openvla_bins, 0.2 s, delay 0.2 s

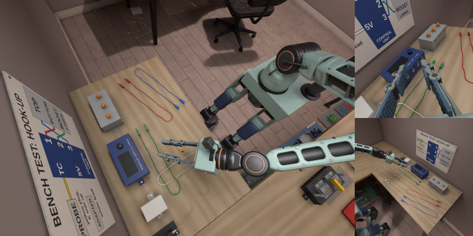R -39 110 557, -89 -6 45, 25 -89 37, 34. Camera 744, 7 -37 -93

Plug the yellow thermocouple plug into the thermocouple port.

145 139 138 123 143 152 63
